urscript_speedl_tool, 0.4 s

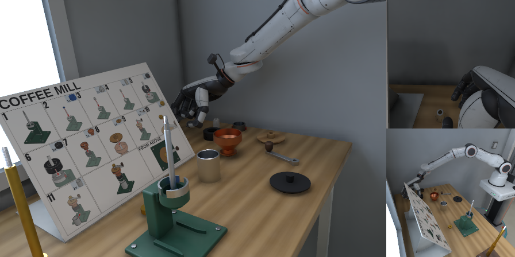R -61 343 953, -44 83 -34, -63 -1 78, 25, tips 24 34 155, 24 99 157, 9 62 106, -14 57 94, -30 56 84. Base. Camera 1168, -3 35 94, 100 8 0

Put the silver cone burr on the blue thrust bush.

speedl(in_tool([0.012, 0.000, 0.030, 0.00, 0.00, 0.00]), a=5)
rq_move(209)
set_thumb([0.000, 0.000, 0.000])
set_index([0.000, 0.000, 0.000])
set_middle([0.000, 0.000, 0.000])
set_ring([0.000, 0.000, 0.000])
set_little([0.000, 0.000, 0.000])
set_base([0.000, 0.000, 0.000])
